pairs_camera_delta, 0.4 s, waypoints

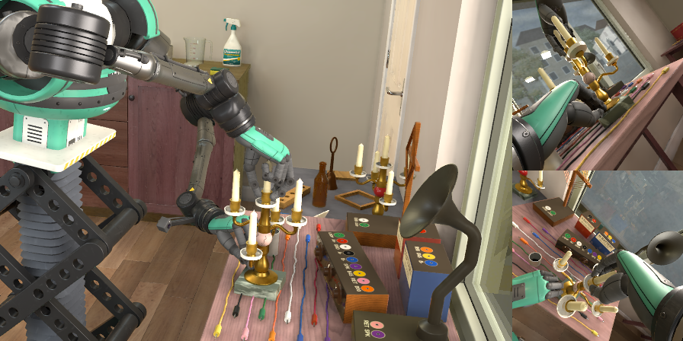R 19 40 1219, -7 95 32, 100 5 7, 13, tips 15 32 124, 24 61 125, 6 60 125, -10 40 62, -21 39 56. L -9 189 1310, 50 81 -31, -49 55 68, 0, tips 16 -46 122, 25 -51 126, 6 -48 125, -10 -42 60, -22 -40 55. Base. Camera 703, 6 -94 -32

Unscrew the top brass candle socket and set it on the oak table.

R: position x=+0 y=+0 z=-1 rotation rx=+2.7 ry=-35.0 rz=-11.8 grip=-12 thumb thumb_x=+0 thumb_y=+11 thumb_z=-4 index index_x=-1 index_y=-7 index_z=-2 middle middle_x=+0 middle_y=-6 middle_z=-2 ring ring_x=+0 ring_y=+1 ring_z=-4 little little_x=+0 little_y=+1 little_z=-3 | L: position x=-1 y=+1 z=+0 rotation rx=-0.2 ry=-0.5 rz=+0.0 thumb thumb_x=-1 thumb_y=-1 thumb_z=-1 index index_x=-2 index_y=+6 index_z=-2 middle middle_x=+0 middle_y=+3 middle_z=-2 little little_x=+0 little_y=+0 little_z=+0 | base forward=+0 left=-1 turn_left=+0.0
